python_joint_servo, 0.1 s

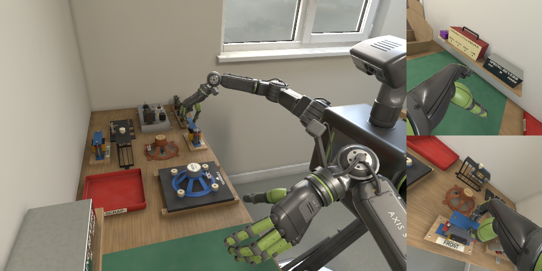R joints 121 99 -111 79 96 -62 -18, 396 -642 126, 3 2 -100, 100 -7 3, 19, tips 14 31 124, 23 64 125, 6 68 125, -10 43 56, -22 41 51. L joints 80 48 -50 132 42 -103 133, 499 171 323, 66 -51 -56, -61 -79 1, 96, tips 15 12 123, 21 -106 124, 4 -106 125, -13 -107 122, -28 -104 102. Torso joints 321. Base. Camera 671 495 698, -25 -84 -49, -96 28 2
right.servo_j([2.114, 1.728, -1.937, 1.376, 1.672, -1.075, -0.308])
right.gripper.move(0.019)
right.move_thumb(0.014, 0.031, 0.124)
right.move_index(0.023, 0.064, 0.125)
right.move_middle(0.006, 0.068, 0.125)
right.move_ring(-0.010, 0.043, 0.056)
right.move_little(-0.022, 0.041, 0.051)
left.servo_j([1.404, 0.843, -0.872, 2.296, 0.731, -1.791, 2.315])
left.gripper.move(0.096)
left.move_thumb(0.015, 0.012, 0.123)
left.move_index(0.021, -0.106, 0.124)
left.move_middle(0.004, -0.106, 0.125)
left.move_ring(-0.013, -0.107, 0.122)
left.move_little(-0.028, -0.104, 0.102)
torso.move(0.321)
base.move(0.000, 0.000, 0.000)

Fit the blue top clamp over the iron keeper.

right.servo_j([2.114, 1.736, -1.932, 1.385, 1.667, -1.079, -0.307])
right.gripper.move(0.004)
right.move_thumb(0.016, 0.048, 0.118)
right.move_index(0.022, 0.057, 0.123)
right.move_middle(0.005, 0.058, 0.122)
right.move_ring(-0.010, 0.042, 0.056)
right.move_little(-0.021, 0.041, 0.051)
